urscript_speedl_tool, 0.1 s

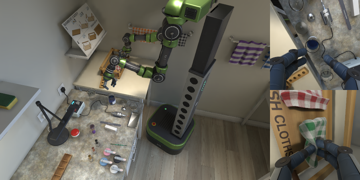R -143 1129 1543, -56 81 14, -79 -58 20, 0, tips 0 -7 142, 12 8 145, -12 8 145. L -195 1032 1005, 0 100 0, -70 0 -72, 36, tips 0 27 145, 12 -26 147, -12 -26 147. Base. Camera 1219, 0 73 68, 100 0 0

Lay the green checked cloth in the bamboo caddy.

speedl(in_tool([0.000, -0.067, 0.003, -0.11, 0.02, 0.01]), a=5) # right
rq_move(255) # right
set_thumb([0.000, 0.000, 0.000]) # right
set_index([0.000, 0.000, 0.000]) # right
set_middle([0.000, 0.000, 0.000]) # right
speedl(in_tool([0.000, 0.000, 0.000, 0.00, 0.00, 0.00]), a=5) # left
rq_move(182) # left
set_thumb([0.000, 0.000, 0.000]) # left
set_index([0.000, 0.000, 0.000]) # left
set_middle([0.000, 0.000, 0.000]) # left
set_base([0.000, 0.000, 0.00])
